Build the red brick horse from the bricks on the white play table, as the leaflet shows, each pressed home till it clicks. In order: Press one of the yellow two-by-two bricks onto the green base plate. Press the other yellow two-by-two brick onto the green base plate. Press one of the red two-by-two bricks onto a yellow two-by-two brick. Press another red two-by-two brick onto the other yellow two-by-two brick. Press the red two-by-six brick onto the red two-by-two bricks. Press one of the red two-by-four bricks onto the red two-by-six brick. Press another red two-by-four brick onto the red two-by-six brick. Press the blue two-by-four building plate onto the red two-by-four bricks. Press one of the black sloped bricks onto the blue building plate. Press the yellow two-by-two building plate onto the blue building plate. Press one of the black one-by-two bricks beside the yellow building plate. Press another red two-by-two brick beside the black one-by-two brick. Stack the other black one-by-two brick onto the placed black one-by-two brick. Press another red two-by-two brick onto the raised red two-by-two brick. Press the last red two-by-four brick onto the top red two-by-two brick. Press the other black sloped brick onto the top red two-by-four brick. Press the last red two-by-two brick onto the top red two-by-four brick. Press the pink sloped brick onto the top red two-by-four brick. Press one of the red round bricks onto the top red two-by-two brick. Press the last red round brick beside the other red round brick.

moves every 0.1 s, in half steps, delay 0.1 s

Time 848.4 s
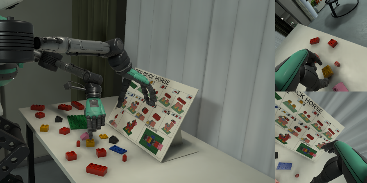C516 R500581495500600499588500548096t515488623i521606624m504606625r487607622l472604602e428524415 L458622520499600500477500597027t515482624i515425625m506456574r490460566l479461560e397568603

L500504498
L503518493
L504532491500498498500
L503534493
L500528498
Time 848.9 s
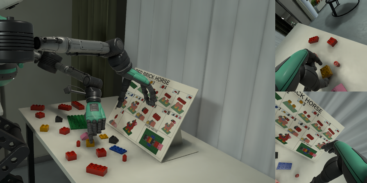C516 R500581495500600499588500548096t515488623i521606624m504606625r487607622l472604602e428524415 L459628519500600500476500597027t515482624i515425625m506456574r490460566l479461560e396570601

L500516500500500500500
hold
L500500500
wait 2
L500502500
L500506500
